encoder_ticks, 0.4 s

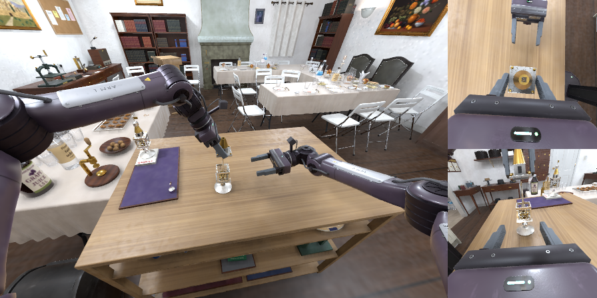R joints 83 41 -112 60 16 77 -98, 601 -120 122, -15 97 -18, 99 15 -1, 74. L joints 116 27 -106 80 -59 35 -105, 584 20 219, 8 -49 -87, -99 -16 0, 58. Torso joints 681. Base. Camera 144 2 556, 79 2 -61, 3 -100 0
2994,2516,773,2733,2230,2922,937,74,3373,2355,842,2963,1377,2449,856,58,681,0,0,2048

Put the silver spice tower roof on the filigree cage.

2993,2516,774,2732,2230,2922,937,74,3367,2361,840,2970,1382,2442,855,50,681,0,0,2048
